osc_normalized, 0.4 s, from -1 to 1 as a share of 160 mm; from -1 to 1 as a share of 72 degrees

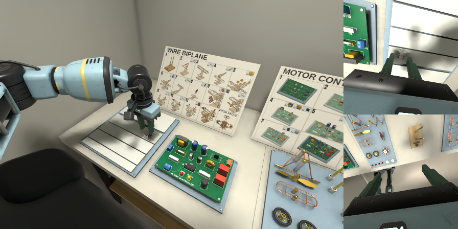R 413 -384 324, 0 0 -100, 0 -100 0, 110. L 478 344 55, 0 -1 -100, 3 100 -1, 34. Base. Head 31 41. Camera 172 44 492, 64 39 -66, 52 -85 0

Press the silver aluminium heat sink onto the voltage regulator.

[0.000, 0.000, 0.000, 0.000, 0.000, 0.000, -1.00, 0.003, 0.016, -0.022, 0.001, -0.007, 0.010, 0.39, 0.000, 0.000, 0.000, 0.000, 0.000]
